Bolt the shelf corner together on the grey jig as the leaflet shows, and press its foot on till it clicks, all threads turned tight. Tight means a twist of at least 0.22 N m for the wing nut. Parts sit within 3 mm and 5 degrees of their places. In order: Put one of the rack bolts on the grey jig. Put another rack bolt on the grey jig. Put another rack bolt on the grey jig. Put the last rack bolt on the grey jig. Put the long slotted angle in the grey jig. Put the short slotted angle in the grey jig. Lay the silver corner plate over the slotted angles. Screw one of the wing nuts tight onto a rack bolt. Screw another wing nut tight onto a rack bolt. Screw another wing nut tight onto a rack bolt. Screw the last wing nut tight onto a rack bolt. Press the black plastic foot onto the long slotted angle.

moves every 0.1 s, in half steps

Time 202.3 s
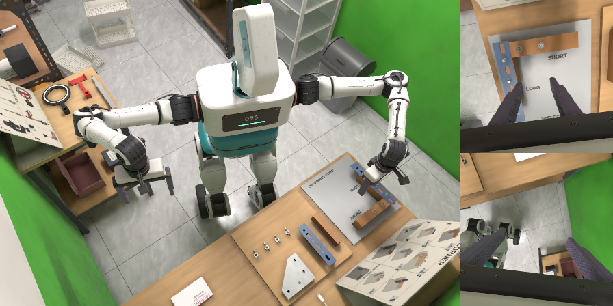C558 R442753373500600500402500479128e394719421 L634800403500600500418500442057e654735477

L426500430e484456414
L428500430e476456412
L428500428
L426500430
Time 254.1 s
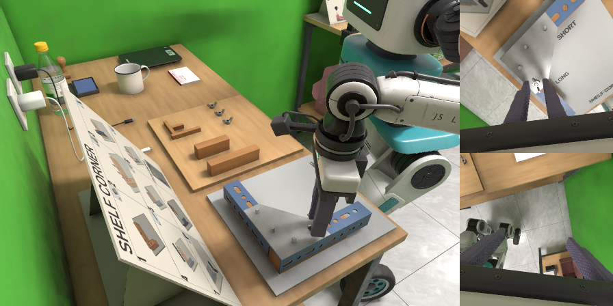C539 R520566556500600500489500599128e572531599 L537619345500600500509500600027e612557332

hold
hold
hold
L500500500500518500500
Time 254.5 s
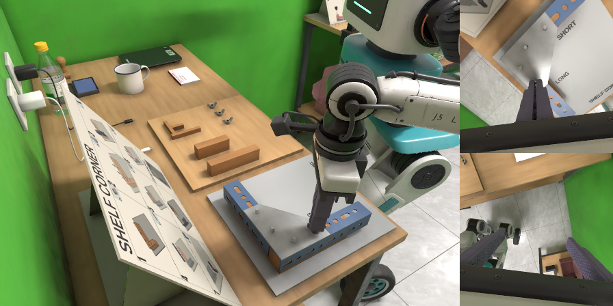C539 R520566556500600500489500599128e572531599 L537619345500600500510500600003e612557332

L500500500500550500500
L500500500500572500500
L500500500500578500500
L500500500500578500500
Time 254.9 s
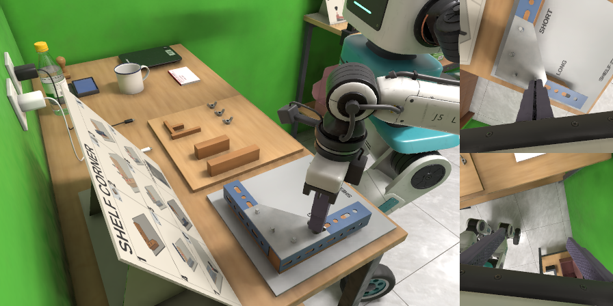C539 R520566556500600500489500599128e572531599 L537619345500600500554500584003e612557333

L500500500500578500500
L500500500500574500500
L500500500500568500500
L500500500500566500500
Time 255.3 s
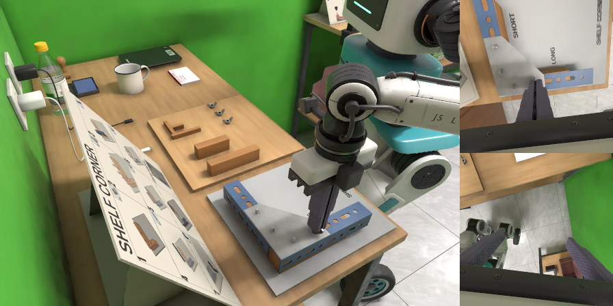C539 R520566556500600500489500599128e572531599 L537619345500600500590500544003e611558333

L500500500500564500500
L500500500500564500500
L498500500500564500500
L498500500500550500500
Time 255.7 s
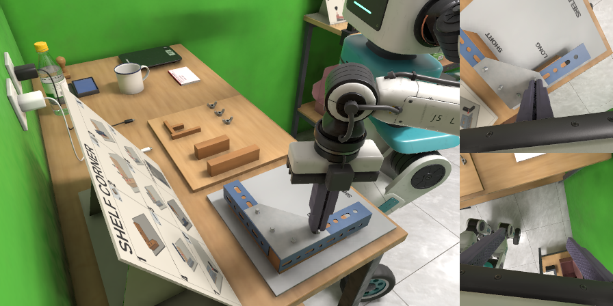C539 R520566556500600500489500599128e572531599 L538619345501600500600499499003e611558333

L498500500500526502500
hold
hold
L498500500500504500520
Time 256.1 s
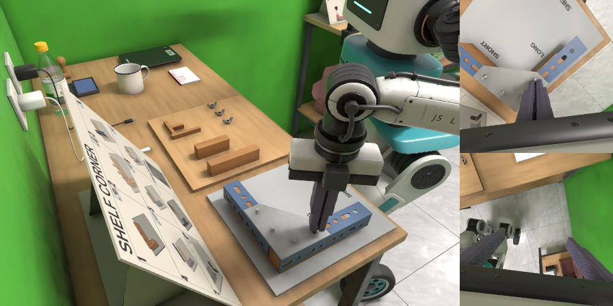C539 R520566556500600500489500599128e572531599 L538619345500600500599500489003e611558333

hold
hold
hold
hold
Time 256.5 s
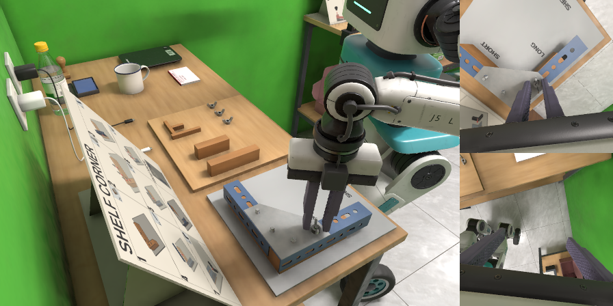C539 R520566556500600500489500599128e572531599 L537619345500600500599500487023e611558333

L502494500
L500486504500498500500
L494478517500490500500
L487476533500480500500e478504498
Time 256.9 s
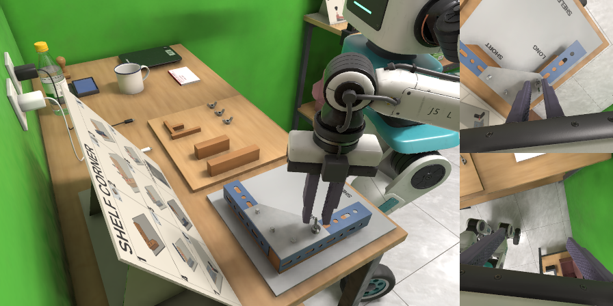C539 R520566556500600500489500599128e572531599 L536616347500600500600500493023e610559333

L478480557500466500500
L470486576500454500500
L465496588500446500500
L464500594500442500500
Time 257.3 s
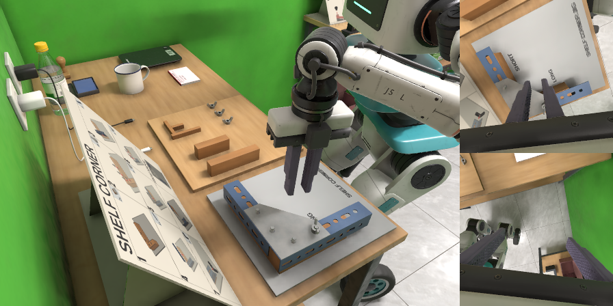C539 R520566556500600500489500599128e572531599 L530614364500600500596500528023e599563334

L464500598500442500500
L462500599500440500500e415522531
L462500597500440500500e421500530
L464500596502442500500e421480534
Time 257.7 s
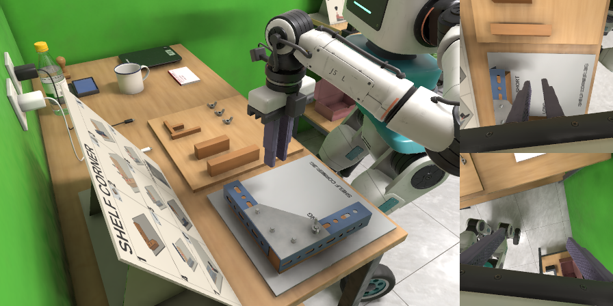C539 R520566556500600500489500599128e572531599 L521613386500600499574500567023e580567340

L464500598502442500500e424478538
L462500599502440500500e422480546
L464500596502440500500e427490552
L464500596502440502500e432490557
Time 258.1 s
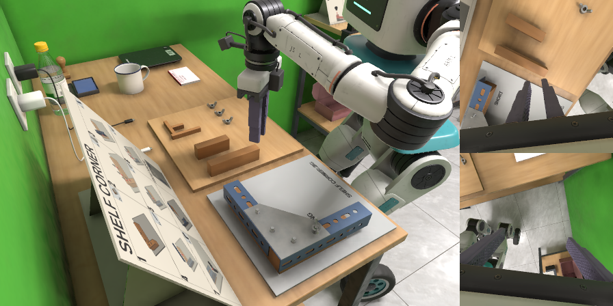C539 R520566556500600500489500599128e572531599 L513613407501600500538500593023e563563351

L464500596500442502500e434480561
L462500597500442500500e435484569
L462500597502440500500
L464500596502440502500
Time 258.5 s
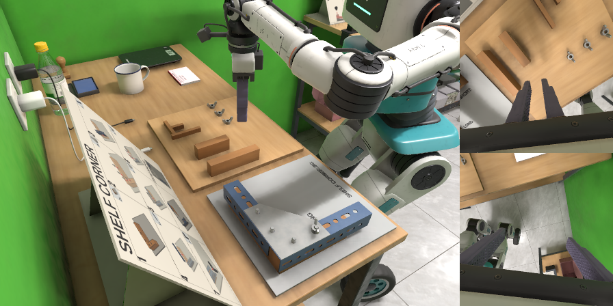C539 R520566556500600500489500599128e572532599 L505614429501600500493500600023e548561366

L464500596500442502500
L465504592500446502500
L470516576500454502500
L478528557502464502500
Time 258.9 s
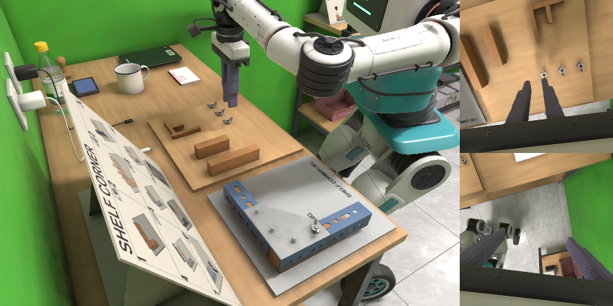C539 R520566556500600500489500599128e572531599 L498616447501600499457501590023e539561384

L487540533502480502500
L494544515502492502500
L496534504
L498522502
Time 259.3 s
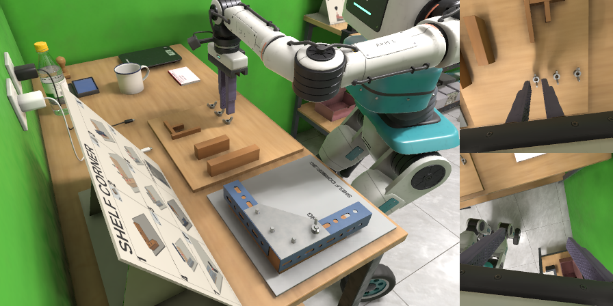C539 R520566556500600500489500599128e572531599 L496624450500600500451500587023e538565388

L500510500500500500500
hold
L500500500
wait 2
L500506498
L500514498
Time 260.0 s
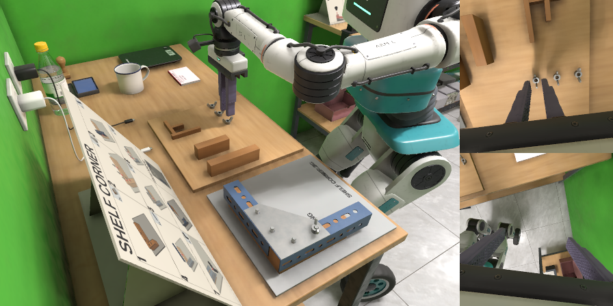C539 R520566556500600500489500599128e572531599 L496625450500600500451500587023e538566388

L502522500e502502498
L502526500
L500522500
L500518500500500500477
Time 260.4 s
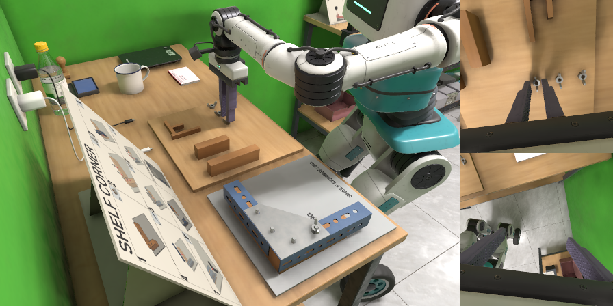C539 R520566556500600500489500599128e572531599 L497630450500600500451500587023e539568388

hold
hold
hold
hold
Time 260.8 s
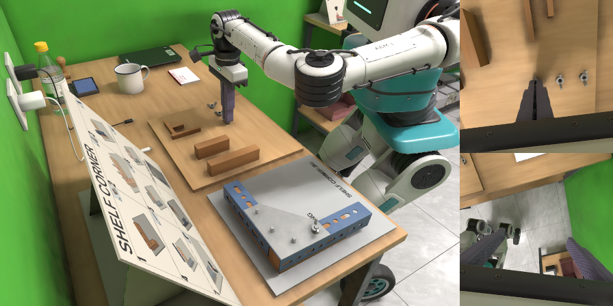C539 R520566556500600500489500599128e572531599 L497631450500600500451500587003e539568388

L500492500
L500482500
L500460500
L500440498500498500500
